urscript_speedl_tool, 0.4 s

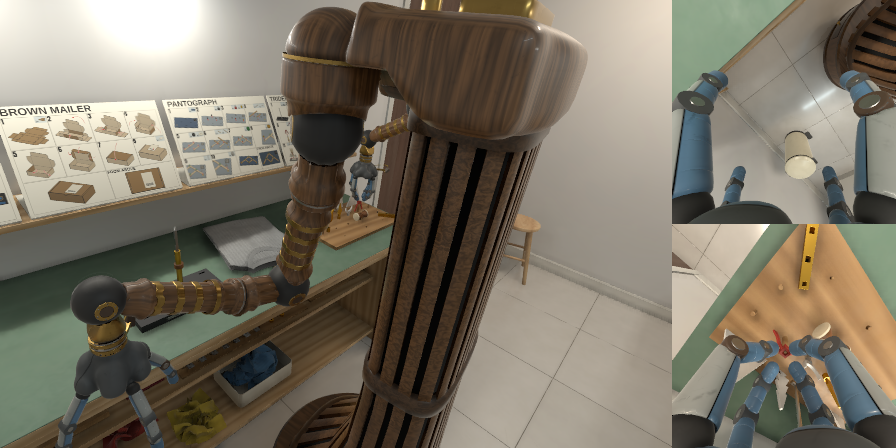R 188 693 1719, 0 100 0, -69 0 -72, 28, tips 0 -24 179, 24 0 179, 0 23 179, -24 0 179. L -360 723 518, 0 100 0, 56 0 83, 195, tips 0 110 179, 110 0 179, 0 -110 179, -110 0 179. Base. Camera 791, 4 45 89, 100 -10 0

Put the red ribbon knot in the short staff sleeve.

speedl(in_tool([0.000, 0.006, -0.001, 0.00, 0.00, 0.00]), a=5) # right
rq_move(219) # right
set_thumb([0.000, 0.000, 0.000]) # right
set_index([0.000, 0.000, 0.000]) # right
set_middle([0.000, 0.000, 0.000]) # right
set_ring([0.000, 0.000, 0.000]) # right
speedl(in_tool([0.000, 0.000, 0.000, 0.00, 0.00, 0.00]), a=5) # left
rq_move(0) # left
set_thumb([0.000, 0.000, 0.000]) # left
set_index([0.000, 0.000, 0.000]) # left
set_middle([0.000, 0.000, 0.000]) # left
set_ring([0.000, 0.000, 0.000]) # left
set_base([0.000, 0.000, 0.000])
